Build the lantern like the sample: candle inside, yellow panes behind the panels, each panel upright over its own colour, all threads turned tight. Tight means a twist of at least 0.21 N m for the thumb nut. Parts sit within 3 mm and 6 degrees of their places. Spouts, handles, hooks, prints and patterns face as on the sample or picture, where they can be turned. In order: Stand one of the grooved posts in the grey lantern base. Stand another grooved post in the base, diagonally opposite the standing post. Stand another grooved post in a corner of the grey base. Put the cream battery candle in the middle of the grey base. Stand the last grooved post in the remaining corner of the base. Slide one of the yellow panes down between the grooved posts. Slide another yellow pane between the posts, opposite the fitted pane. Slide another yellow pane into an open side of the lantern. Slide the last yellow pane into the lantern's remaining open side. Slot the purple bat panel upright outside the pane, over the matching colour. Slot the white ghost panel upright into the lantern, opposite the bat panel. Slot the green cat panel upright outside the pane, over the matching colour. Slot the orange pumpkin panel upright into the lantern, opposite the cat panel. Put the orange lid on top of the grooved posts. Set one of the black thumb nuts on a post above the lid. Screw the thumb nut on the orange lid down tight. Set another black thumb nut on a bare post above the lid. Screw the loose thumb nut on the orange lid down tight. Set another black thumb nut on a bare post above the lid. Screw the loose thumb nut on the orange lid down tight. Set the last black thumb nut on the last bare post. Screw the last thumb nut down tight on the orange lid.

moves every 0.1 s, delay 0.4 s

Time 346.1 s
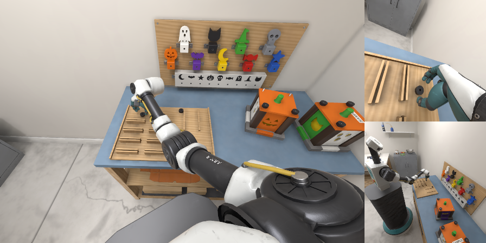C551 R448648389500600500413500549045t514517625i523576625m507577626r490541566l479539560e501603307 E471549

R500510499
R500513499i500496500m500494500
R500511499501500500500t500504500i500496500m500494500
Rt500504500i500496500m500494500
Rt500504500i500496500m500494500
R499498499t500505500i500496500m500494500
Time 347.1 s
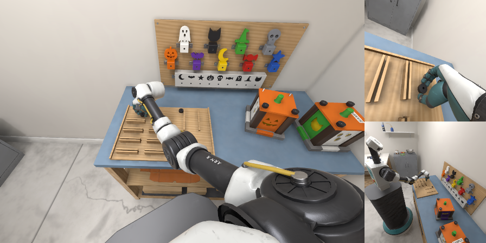C551 R448653389500600500413500549025t515526625i523567625m507564626r490541566l479539560e501603307 E471549

Rt500509498i500499499m499495499r500500499l500500499
Rt501514497i499497498m499493498r500500497l501500497
Rt501512498i499495499
Rr500500497l501500497
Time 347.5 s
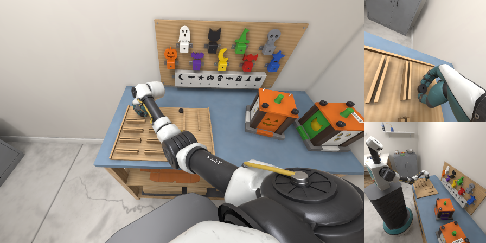C551 R448653390500600500413500549022t515526624i524564626m507563625r490541566l479539560e501603307 E471549

Rr500500497
R500497499t500511497m500493498l500500498
R500491499t500512497r500500497l500500498
R500483499i500494498l500501498
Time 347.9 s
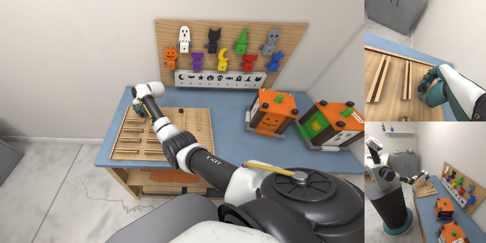C551 R448654389500600500413500549019t516529624i523564625m506562625r490540563l479539557e501603307 E471549

R499476499m500493497r500501497l500501498
R499473498l500501498
R500475499t501513497r500501498l500501498
R500481499t501513496
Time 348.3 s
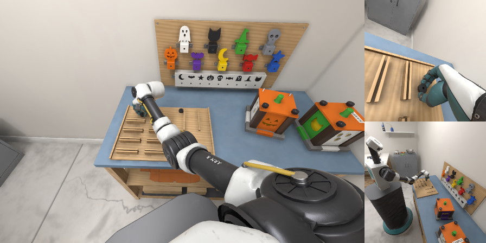C551 R448652389500600500413500549019t516529624i523564625m506561626r490540560l479540554e501603307 E471549

R500489499t501514496r499501499l500501499
hold
Ri499494498m500492497r499501499
Rr500501499
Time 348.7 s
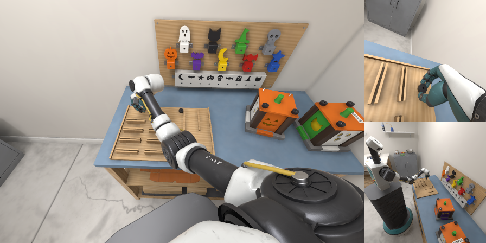C551 R448642389500600500413499549019t515528625i524564625m506561626r491541557l478541552e501603307 E471549

Rt501515496
B497496500
B491488501
B485480501
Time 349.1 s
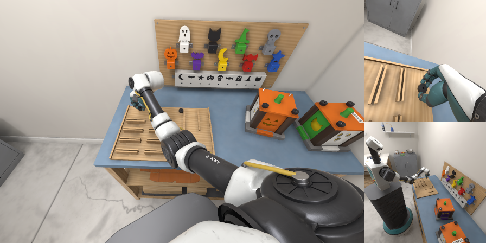C551 R448641389500600500413500549019t516528624i524564625m507561626r490542556l478542551e501602307 E471549

B480473501
B476468501
B474465502
B473464502
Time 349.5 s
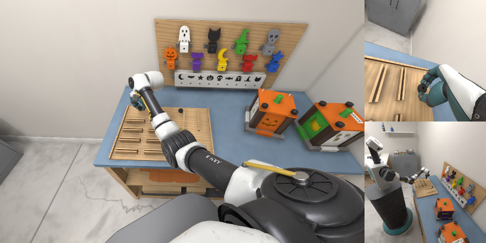C551 R449641389500600500413500549019t516529624i524564625m507561626r490543556l478542551e505603306 E471549

B475467501
B478470501
B483477501
B488484501
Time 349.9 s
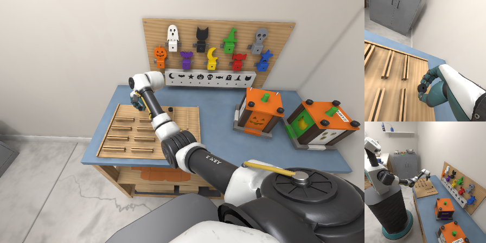C551 R448641389500600500413500549019t516529624i524564625m507561626r490543556l478542551e503603307 E471549

B495493500
hold
hold
hold
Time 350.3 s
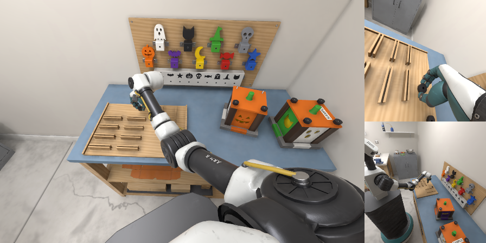C551 R447641390500600500413499549019t516529624i524564625m507561626r490543556l478542551e499602307 E471549

hold
hold
hold
hold
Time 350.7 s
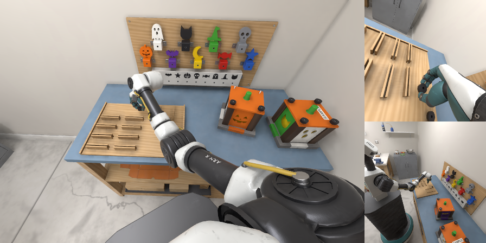C551 R448641389500600500413500549019t516529624i524564625m507561626r490543556l478542551e501602307 E471549

hold
R500487499
R505477499
R520471501
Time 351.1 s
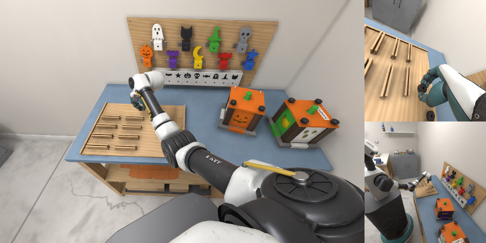C551 R448641389500600500413500549019t516529624i524564625m507561626r490543556l478542551e500602307 E471549

R536475503500501500500
R548479505
R553483506500501500500
R554485505499501500500
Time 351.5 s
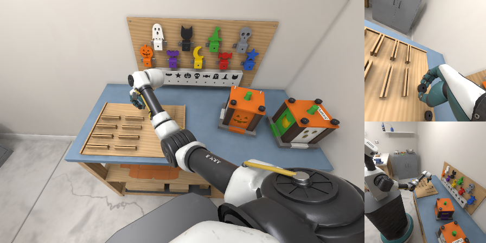C551 R450635390500600500413499549019t516529624i524564625m507561626r490543556l478542551e502603308 E471549

R553484505499501500500
R555484506500501499500
R555484506500501499500
R555484506500502500500
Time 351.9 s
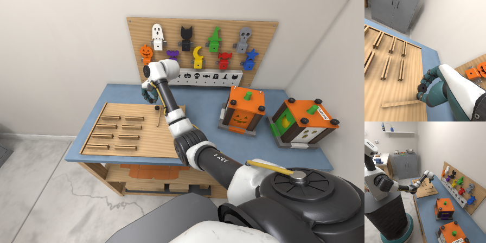C551 R470628392499600501413499550019t516529624i524564625m507561626r490543556l478542551e516607312 E471549

R554484506
R554485505500501500500
R554484505500501500500
R554484506
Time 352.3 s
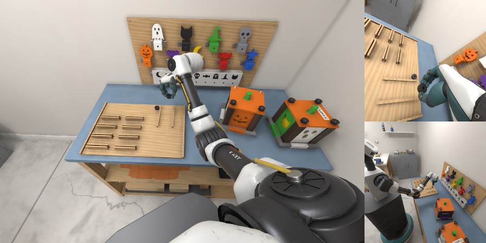C551 R493622395500600501414500551019t516529624i524564625m507561626r490543556l478542551e536607316 E471549

R553485506500501500500
R554484506500502500500t502515496i498493498m499492496
R554484505
R554484505500501500500
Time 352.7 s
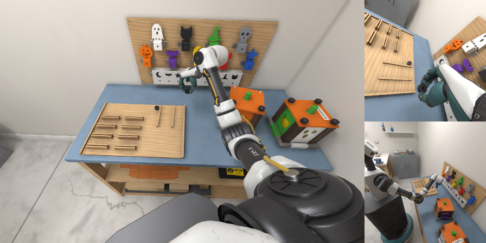C551 R515616398500600501415499553019t516529624i524564625m507561626r490543556l478542551e557601318 E471549

R554484506501501500500
R555484506501502500500
R552485505
R547486504
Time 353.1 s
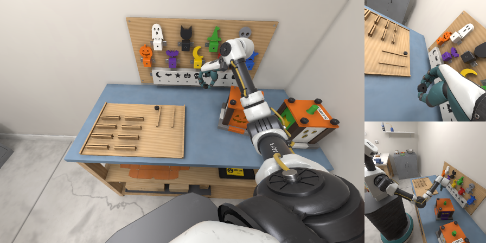C551 R538610401500600501416499554019t517528624i523564625m506561625r490543556l478542551e574591317 E471549

R538490503500501499500
R524499501
R511508500
R503510499t499515496
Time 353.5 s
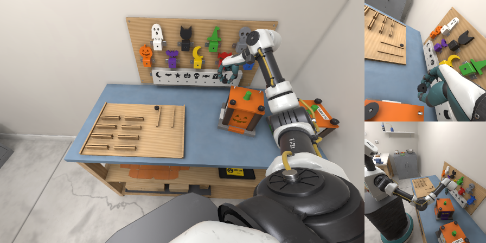C551 R560604404499600501417499556019t517528624i523564625m506561625r490543556l478542551e584581317 E471549

R500508498501500500500
R499504498
R499502498
hold
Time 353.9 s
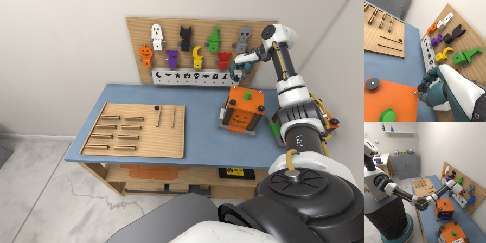C551 R569605405500600501418499557019t517528624i523564625m506561625r490543556l478542551e585580317 E471549

hold
hold
hold
hold
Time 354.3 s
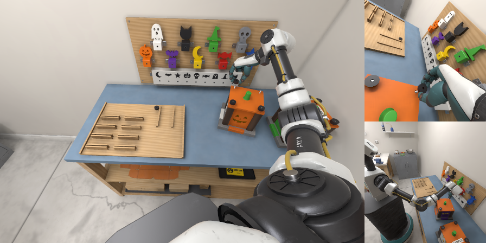C551 R569608405500600502418499557019t516528624i523564625m506561625r490543556l478542551e586580316 E471549

hold
R499497497
hold
R500498498
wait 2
R500500498
